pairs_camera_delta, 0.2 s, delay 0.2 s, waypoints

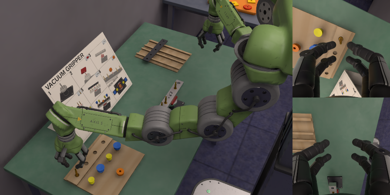R 316 -256 1638, -1 70 71, 89 33 -32, 47, tips 18 -32 146, 18 31 146, -18 31 146, -18 -32 146. L -267 234 1217, 0 71 71, -99 -10 10, 22, tips 18 19 146, 18 -19 147, -18 -19 147, -18 19 146. Base. Camera 1130, 0 -70 -71

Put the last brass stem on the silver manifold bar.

R: position x=+0 y=+0 z=+1 rotation rx=+0.4 ry=+0.1 rz=+0.0 grip=-1 thumb thumb_x=+0 thumb_y=-1 thumb_z=+0 index index_x=+0 index_y=+0 index_z=+0 middle middle_x=+0 middle_y=+0 middle_z=+0 ring ring_x=+0 ring_y=+0 ring_z=+0 | L: position x=+0 y=+1 z=+5 rotation rx=-0.1 ry=+0.3 rz=+0.6 thumb thumb_x=+0 thumb_y=+0 thumb_z=+0 index index_x=+0 index_y=+0 index_z=+0 middle middle_x=+0 middle_y=+0 middle_z=+0 ring ring_x=+0 ring_y=-1 ring_z=+0
